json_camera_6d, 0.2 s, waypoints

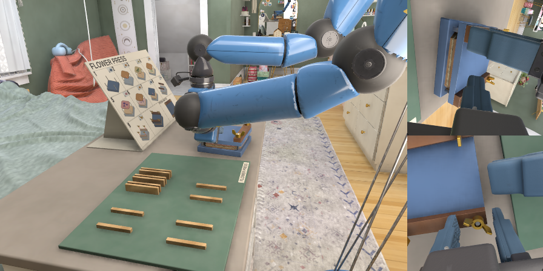R -2 -24 871, 2 93 36, -35 34 -87, 46. L 39 -17 815, 28 14 95, 13 -99 11, 0. Base. Camera 362, -2 -93 -36
{"right": {"position": [-0.002, -0.024, 0.871], "rotation": [0.938, 0.104, -0.330, -0.345, 0.344, -0.873], "gripper": 0.046}, "left": {"position": [0.039, -0.017, 0.815], "rotation": [-0.952, -0.094, 0.292, 0.131, -0.985, 0.108], "gripper": 0.000}, "base": [0.000, 0.000, 0.000]}

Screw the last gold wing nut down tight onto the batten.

{"right": {"position": [-0.001, -0.024, 0.871], "rotation": [0.937, 0.105, -0.332, -0.347, 0.344, -0.873], "gripper": 0.011}, "left": {"position": [0.039, -0.017, 0.815], "rotation": [-0.952, -0.095, 0.292, 0.131, -0.985, 0.108], "gripper": 0.000}, "base": [0.000, 0.000, 0.000]}
